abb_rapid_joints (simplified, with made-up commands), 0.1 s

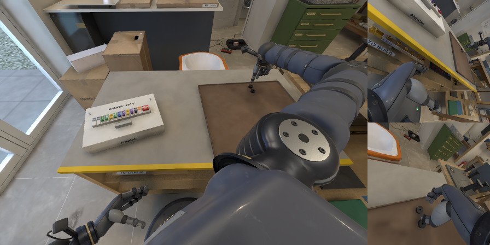R joints 95 99 -107 72 59 -59 67, 326 -814 73, -1 0 -100, 15 -99 0, 39, tips 15 20 125, 23 74 125, 6 74 125, -10 40 66, -21 39 60. L joints -20 19 -13 127 75 -76 35, 236 9 23, -60 -78 -18, -76 49 42, 96, tips 15 12 123, 21 -106 124, 4 -106 125, -13 -107 122, -28 -104 102. Torso joints 581. Base. Head -43 53. Camera 105 -51 544, 44 -41 -80, -68 -73 0
T_ROB_R: MoveAbsJ [94.7,99.1,-107.3,71.6,58.6,-59.1,66.9], v10, fine, tool0;
T_ROB_R: g_MoveTo 39.2;
T_ROB_R: Set_thumb [14.8,19.8,124.6];
T_ROB_R: Set_index [23.4,73.9,125.3];
T_ROB_R: Set_middle [6.2,74.0,125.3];
T_ROB_R: Set_ring [-9.7,40.2,66.0];
T_ROB_R: Set_little [-21.0,38.7,60.0];
T_ROB_L: MoveAbsJ [-19.7,19.3,-13.0,127.1,75.4,-76.3,34.8], v10, fine, tool0;
T_ROB_L: g_MoveTo 96.0;
T_ROB_L: Set_thumb [15.1,12.0,123.1];
T_ROB_L: Set_index [21.1,-105.7,124.2];
T_ROB_L: Set_middle [4.0,-106.2,125.3];
T_ROB_L: Set_ring [-12.5,-106.9,121.5];
T_ROB_L: Set_little [-28.1,-104.4,102.2];
Set_torso [580.7];
Set_base [0.0,0.0,0.0];
Set_head [-42.9,52.7];

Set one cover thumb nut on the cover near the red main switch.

T_ROB_R: MoveAbsJ [94.2,98.8,-108.0,71.3,58.8,-58.2,67.5], v30, fine, tool0;
T_ROB_R: Set_thumb [14.7,20.0,124.6];
T_ROB_R: Set_index [23.5,73.8,125.3];
T_ROB_R: Set_middle [6.3,74.0,125.3];
T_ROB_R: Set_ring [-9.7,40.4,65.2];
T_ROB_R: Set_little [-20.8,38.6,60.0];
Set_head [-42.8,52.7];
